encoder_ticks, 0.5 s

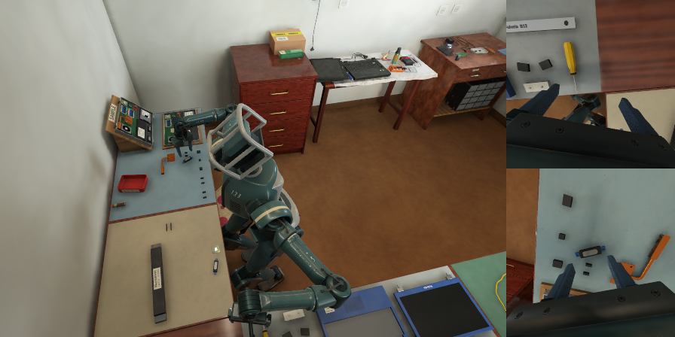R joints 95 126 -90 125 -90 95 -104, 185 -515 68, 0 0 -100, 97 24 0, 60. L joints 97 105 -78 122 -81 107 -105, 265 459 142, -1 0 -100, 83 -56 -1, 110. Torso joints 249. Base. Camera 372 693 1228, -30 -59 -75, -89 46 0
3133,3479,1022,3471,1024,3130,859,60,3150,3241,1162,3442,1129,3268,851,110,249,0,0,2048

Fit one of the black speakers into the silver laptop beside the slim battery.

3133,3479,1022,3471,1024,3130,859,60,3150,3241,1162,3442,1129,3267,850,110,249,1,8,2048
